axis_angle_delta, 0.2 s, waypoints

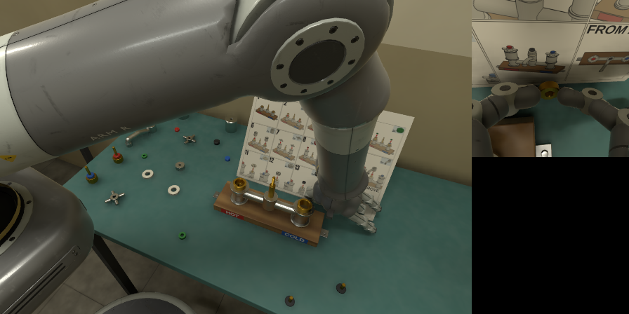R 607 -397 28, 46 -8 -89, 3 -99 10, 17, tips 0 -23 158, 30 106 171, 0 18 160, -30 107 170. Camera 72 -367 661, 62 34 -70, 49 -87 1

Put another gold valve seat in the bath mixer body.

position: -0.4 -0.7 1.3; rotation: -0.09 0.81 0.58 4.3; gripper: 0.3; thumb: 0.0 0.7 -0.3; index: 0.0 -0.7 0.4; middle: 0.0 -1.1 -0.5; ring: 0.0 -0.8 0.5
